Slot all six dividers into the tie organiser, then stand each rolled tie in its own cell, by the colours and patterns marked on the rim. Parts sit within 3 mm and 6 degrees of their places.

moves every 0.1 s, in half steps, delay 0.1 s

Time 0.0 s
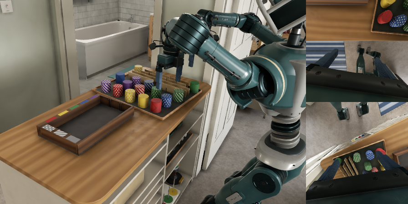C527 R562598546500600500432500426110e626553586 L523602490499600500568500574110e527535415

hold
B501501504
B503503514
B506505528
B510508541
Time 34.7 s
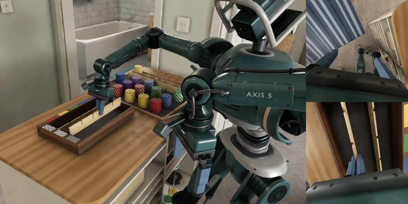C527 R450649499492599487413500549003e507573554 L528602363499600500468500595110e595535331

R500526500
R502524501
R500520500
R500514500
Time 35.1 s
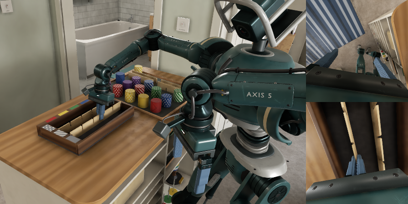C527 R450655499492599487413500549003e507574554 L528602363499600500468500595110e595535331

R500508500
hold
hold
R500500500500500500512
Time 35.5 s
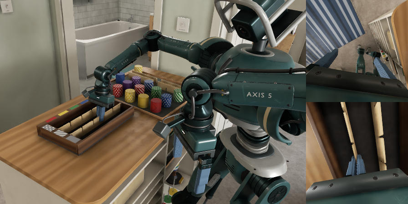C527 R450656499492599487413500549003e506575553 L528602363499600500468500595110e595535331

hold
hold
hold
hold
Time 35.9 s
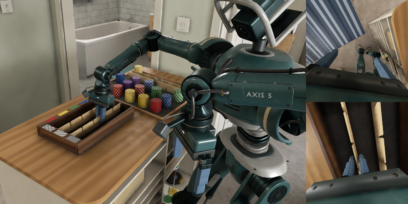C527 R450656499492599487413500549015e506575554 L528602363499600500468500595110e595535331

hold
R500478500
R500454500
R504432505500498500500
R513420513500494500500
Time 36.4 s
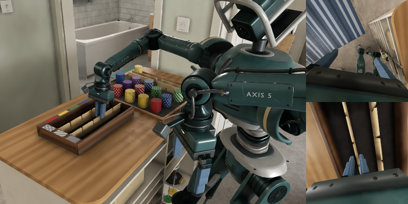C527 R450647499492599487413500549015e508572555 L528602363499600500468500595110e595535331

R534426535500484500500e541478539
R553442557500474500500
R572466576500466500500
R581488585501460498500
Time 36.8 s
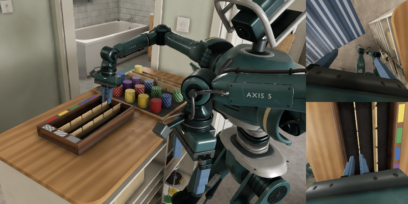C527 R463634513494599486404499529015e521571567 L528602363499600500468500595110e595535331

R586500588499458497500
R586502591500458500500
R588502592500458500500
R588502592501458498500
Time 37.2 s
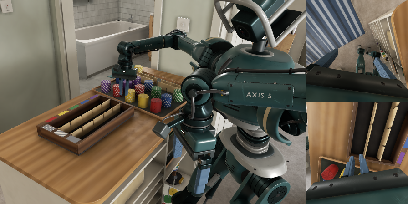C527 R481634532499599484400499499015e544580578 L528602363499600500468500595110e595535331

R586502591501458498500
R587502594501456498500e609544510
R587500594501456498500e601542500
R586502591501458498500
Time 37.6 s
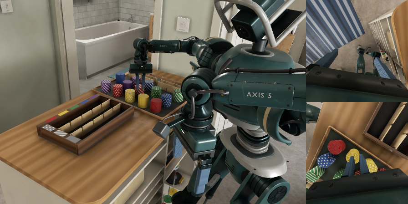C527 R497634549503599485404499471015e567589581 L528602363499600500468500595110e595535331

R588502595501458498500e597500492
R587500594501458498500e590472490
R587500594501458498500e585456487
R587500594501458498500e579458483
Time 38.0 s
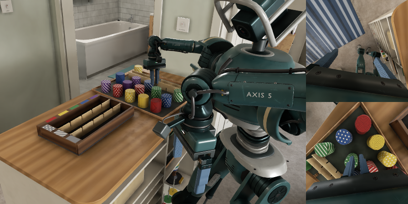C527 R518635572508599487420499440015e587586579 L528602363499600500468500595110e595534331

R586500595501458498500e571458480
R582500590502460501500e559460479
R574512583502462501500e548478479
R563522568500468500500e535496483
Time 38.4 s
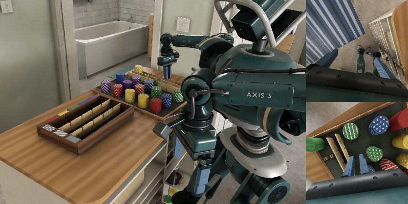C527 R533636589511599490438499422015e600579574 L528602363499600500468500595110e595535331

R537534542501480498500e518504491
R515538517
R502526504
R500508500500498500500
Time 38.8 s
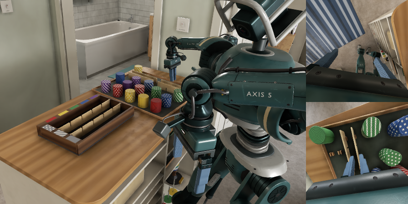C527 R538643594512599491445499417015e602580573 L528602363499600500468500595110e595534331

hold
R500500500500500500500
R500502500
R501518498500502500500
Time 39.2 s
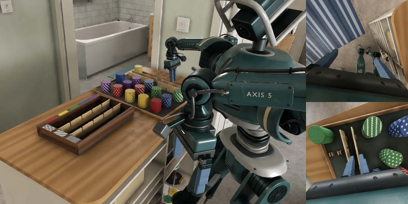C527 R538643594512599491445499416015e602580573 L528602363499600500468500595110e595534331

R502536497
R504544498500502500500
R501544498e497518501
R500542500
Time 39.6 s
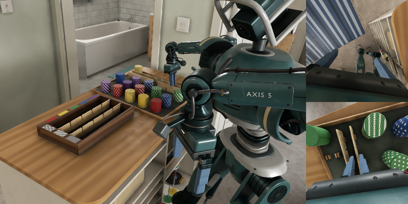C527 R538651594512599491444499417015e602582573 L528602363499600500468500595110e595535331

R500536500
R500520500
hold
hold
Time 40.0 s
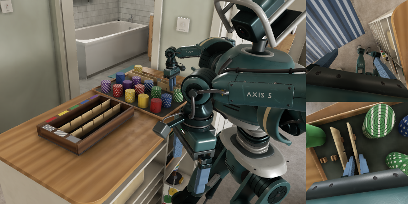C527 R538656594512599491444499417015e601583573 L528602363499600500468500595110e595535331

R500500500500500500485
hold
hold
hold
hold
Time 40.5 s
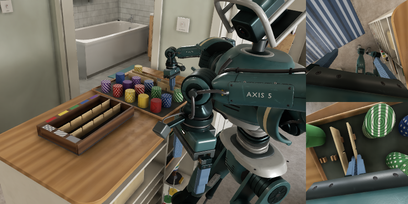C527 R538656594512599491444499417003e601583573 L528602363499600500468500595110e595535331

hold
R500478500
R500454500e507488497
R500430500e507484497
R497418498500502500500e509480497
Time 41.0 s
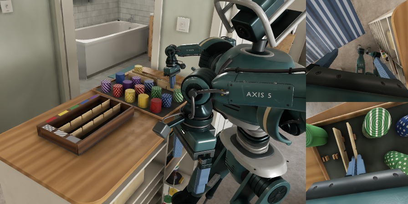C527 R538647594512599491444499417003e602581573 L528602363499600499468500595110e595534331

R483424482500514500500e499482502
R465436462498528499500e484486509
R444462443498542499500e474496514
R433488431500552500500e462502518
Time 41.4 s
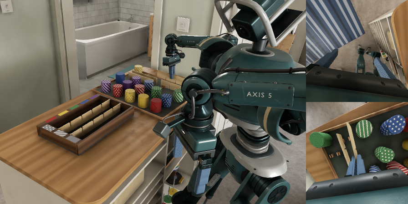C527 R531634587510599489429499429003e600578574 L528602363499600500468500595110e595535331

R427500425500556500500e456504519
R427502425500556500500e449508519
R426500424499558502500e447506518
R424500426499558502500e443502517
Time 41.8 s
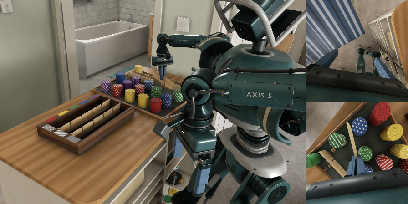C527 R516634570505599486407499463003e589579578 L528602363499600500468500595110e595534331

R424500426500558500500e438500517
R426500427500558500500e431498514
R428500428499558502500e431502509
R426500427499558502500
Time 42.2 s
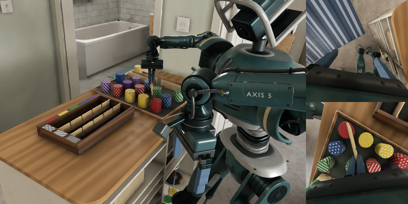C527 R502634556500599485400500500003e574579581 L528602363499600500468500595110e595535331

R426500427500558500500
R428500428500558500500
R426500427500558500500
R426498427499558502500
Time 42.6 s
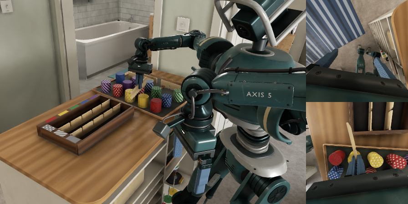C527 R487634540494599486409500541003e555578581 L528602363499600500468500595110e595534331

R426500427499558502500
R428500431500556500500
R426498427500558500500
R426498427500558500500
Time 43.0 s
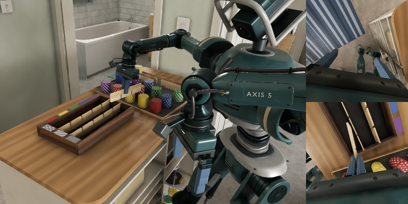C527 R469634522488599490438500578003e535577575 L528602363499600499468500595110e595534331

R428500431501558503500
R428500431501558503500e413494442 Le500502500
R428500428500558500500e413494435
R428498428500556500500e419492427
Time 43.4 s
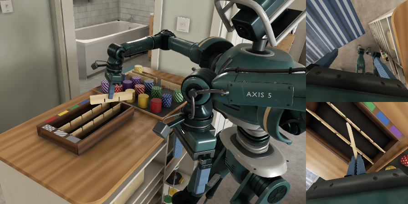C527 R453634507485599496476500597003e515576563 L528602363499600499468500595110e595535331

R429500429500556500500
R428498428499558502500
R429500429499558502500
R431502430501556503500
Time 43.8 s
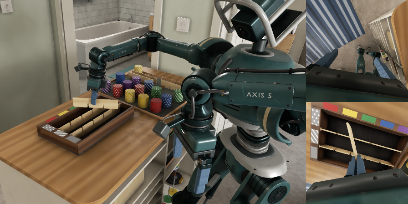C527 R438633491485599502518500598003e500576544 L528602363499600500468500595110e595535331

R437510436502552501500
R446520445500544500500
R466532465499528502500
R484536484499512502500
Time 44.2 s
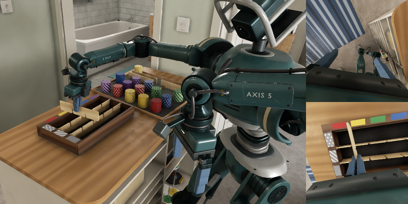C527 R427637479487599507547500588003e492578525 L528602363499600500468500595110e595535331

R496524499
R499508502500500500500
hold
hold
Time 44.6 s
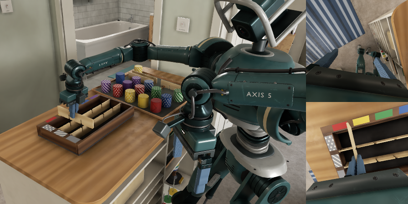C527 R427640479487599507549500587003e491579524 L528602363499600500468500595110e595535331

R501506503
R501512503
R499514502
R500514500
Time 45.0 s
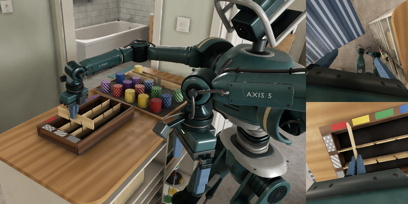C527 R427643479487599507549500587003e492580524 L528602363499600500468500595110e595535331

R500516500
R500518500
R500520500
R500524500
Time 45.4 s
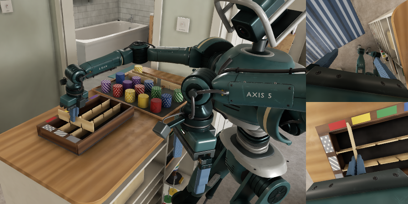C527 R427647479487599507549500587003e491582524 L528602363499600500468500595110e595535331

R500528500
R500530500
R500530500
R500528500
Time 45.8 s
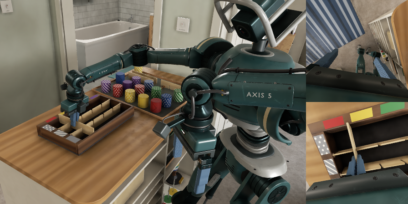C527 R427653479487599507549500587003e491585523 L528602363499600500468500595110e595535331

R500520500
R500514500
hold
hold
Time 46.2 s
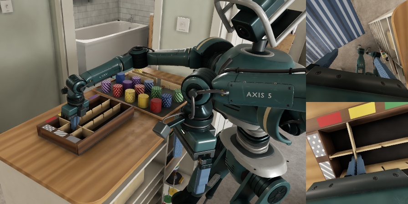C527 R427656479486599507549501587003e492586522 L528602363499600500468500595110e595535331

hold
R500504500500500500512
hold
R500502500
hold
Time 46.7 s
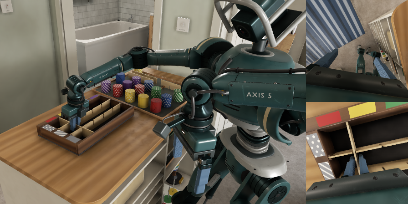C527 R427656479487599507548500587015e492587522 L528602363499600500468500595110e595535331

R500498500
hold
hold
R500478500
R502452501
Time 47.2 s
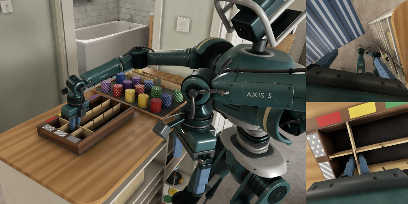C527 R427655479487599507549500587015e492586523 L528602363499600500468500595110e595535331

R503428507
R508418520
R520424549500502500500
R533442577e531466580 Le500498500
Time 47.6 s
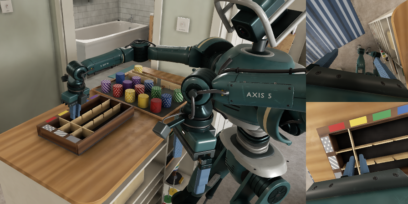C527 R430637487486599507549501587015e493578530 L528602363499600500468500595110e595535331

R542470600
R547490610499502497500
R549502617
R551502618500502500500
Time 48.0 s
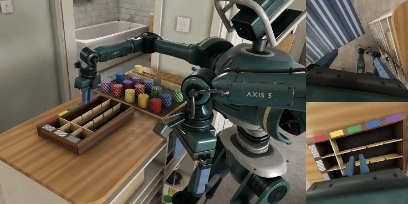C527 R438634508487599507550501587015e505576551 L528602363499600500468500595110e595535331

R551500615
R551500615501502498500
R549502614501502498500
R548502616500502500500
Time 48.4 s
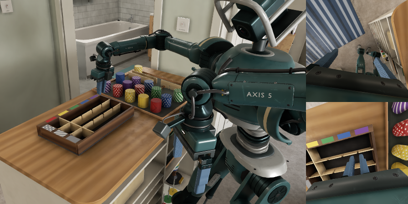C527 R449635533487599507551500586015e521577567 L528602363499600500468500595110e595535331

R548500616500502500500
R551500618
R551500615501502498500
R549500617501504498500
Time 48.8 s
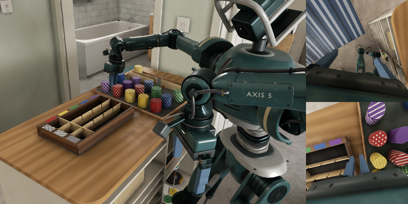C527 R459635558487599507552501585015e539577577 L528602363499600500468500595110e595535331

R548500616
R549500617500502500500e564508516 Le500500500
R549500617500502500500
R549502614500502500500
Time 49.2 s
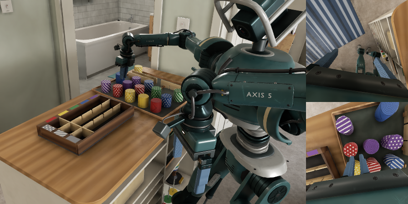C527 R471635587487599507554501584015e552578581 L528602363499600500468500595110e595535331

R549502617
R548500616500502500500
R549500617
R549502614500502500500e507506500
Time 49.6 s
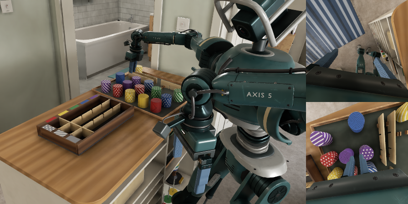C527 R481635612487599507555501583015e559578581 L528602363499600500468500595110e595535331

R544512606e496508499
R537522592502502501500e486506500
R523532559
R511538524
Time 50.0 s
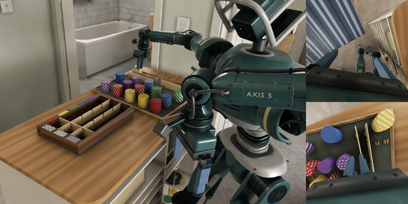C527 R488640628487599508556501583015e557579581 L528602363499600500468500595110e595535331

R502526504
hold
hold
hold
R496518502
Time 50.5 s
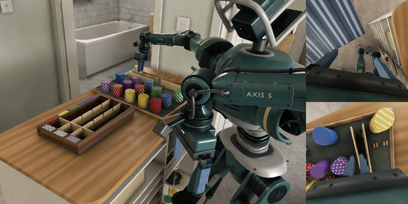C527 R488643629487599508556501583015e557580581 L528602363499600500468500595110e595535331

R493536503500502500500
R494544501
R500544500
R500540500
